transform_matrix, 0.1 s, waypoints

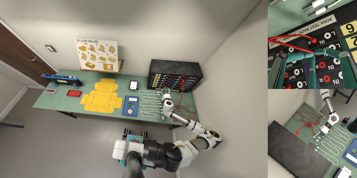R 658 -284 950, 90 -9 -43, 39 62 68, 0, tips 0 -2 198, 12 5 199, -4 2 201. Base. Camera 71 1 1862, 50 8 -86, 16 -99 -1
matrix: -0.204 0.389 0.898 0.658 0.782 0.617 -0.089 -0.284 -0.589 0.685 -0.430 0.950; gripper: 0.000; thumb: 0.000 -0.002 0.198; index: 0.012 0.005 0.199; middle: -0.004 0.002 0.201
base: 0.000 0.000 0.000

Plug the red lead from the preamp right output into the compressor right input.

matrix: -0.103 0.093 0.990 0.662 0.765 0.644 0.019 -0.283 -0.636 0.759 -0.137 0.949; gripper: 0.001; thumb: 0.000 0.005 0.197; index: 0.003 0.002 0.197; middle: 0.009 -0.005 0.195
